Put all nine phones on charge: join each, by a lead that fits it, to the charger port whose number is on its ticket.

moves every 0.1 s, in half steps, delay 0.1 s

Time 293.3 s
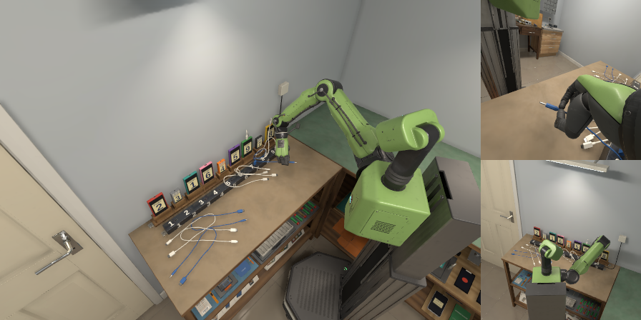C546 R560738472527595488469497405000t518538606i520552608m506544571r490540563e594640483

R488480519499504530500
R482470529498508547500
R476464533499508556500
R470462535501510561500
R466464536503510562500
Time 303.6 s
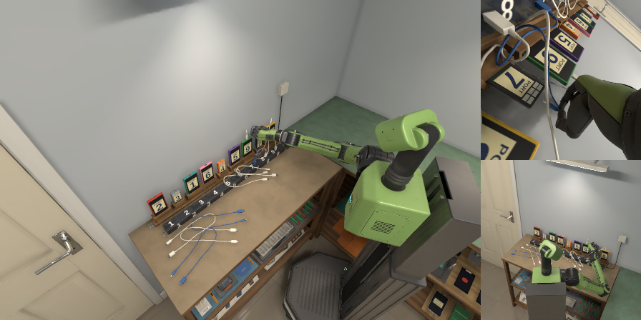C546 R521717521455502589411500455000t516538607i520551608m507545563r490543556e635725475

hold
R499500497
R499504497
R497510497
R499512497
R501510498500500500500
R503510499501500498500t503512493i502489492m500500499
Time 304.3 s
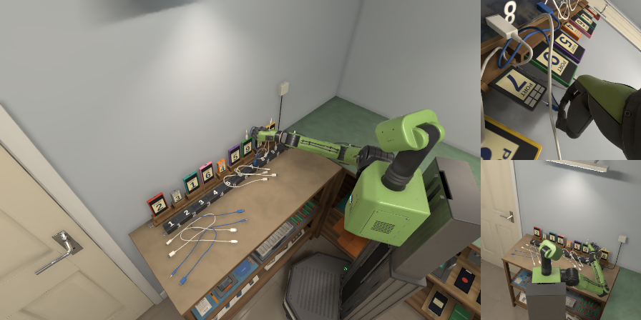C546 R521718521455502589411500455000t516538607i520551608m507545563r490543556e634727474

R501512498501500498500t504515491i503487490
Rt504517490i503485489
Rt505518488i504484487
Rt505521486i504482485
Rt506522484i505480483
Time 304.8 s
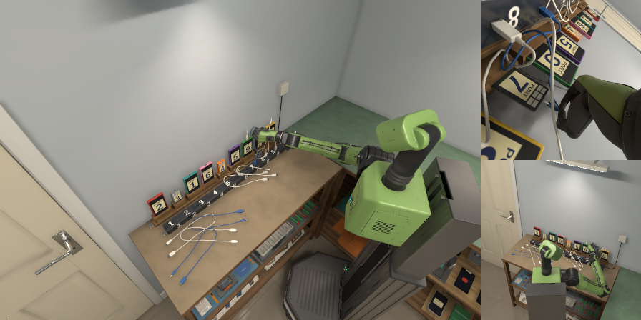C546 R521719520454503589411500454000t515538607i519551608m507545562r490543556e635726474

hold
hold
R497500501
R496496500
R494494500
R493496501501500503500t505521485i505481484r500500499
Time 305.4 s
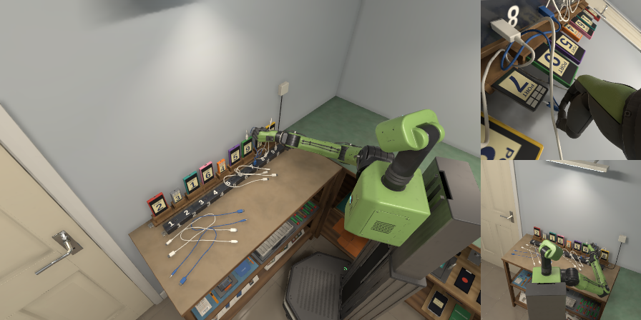C546 R521719520455503589411501455000t515538607i519550608m507545562r490543556e635726474

R496500500t504517489i503485488r500501499
R497504501500500500500t504512493i503489492m500501499r500501498
R498506499t503512493i502489492r500500499
R498510499t504514492i503487491
Rt504516490i503486489m500499501r500500501
